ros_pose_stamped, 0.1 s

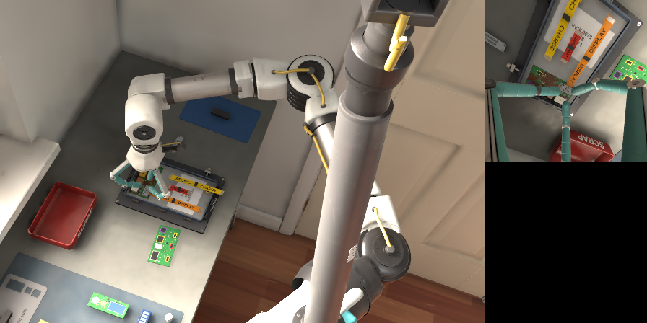R 593 -29 800, 0 0 -100, -54 84 0, 22, tips 0 -17 167, 15 8 167, -15 9 167. Camera -29 344 2037, 37 -42 -83, -62 -77 11
pose: {position: {x: 0.5928, y: -0.0286, z: 0.8001}, orientation: {x: -0.283, y: 0.959, z: 0.001, w: 0.002}}
gripper: {position: 0.0219}
thumb: {thumb_x: 0.0000, thumb_y: -0.0174, thumb_z: 0.1675}
index: {index_x: 0.0152, index_y: 0.0084, index_z: 0.1673}
middle: {middle_x: -0.0151, middle_y: 0.0087, middle_z: 0.1673}

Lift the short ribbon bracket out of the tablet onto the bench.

pose: {position: {x: 0.5930, y: -0.0288, z: 0.7892}, orientation: {x: -0.284, y: 0.959, z: 0.001, w: 0.002}}
gripper: {position: 0.0221}
thumb: {thumb_x: 0.0000, thumb_y: -0.0176, thumb_z: 0.1676}
index: {index_x: 0.0152, index_y: 0.0084, index_z: 0.1672}
middle: {middle_x: -0.0152, middle_y: 0.0087, middle_z: 0.1672}
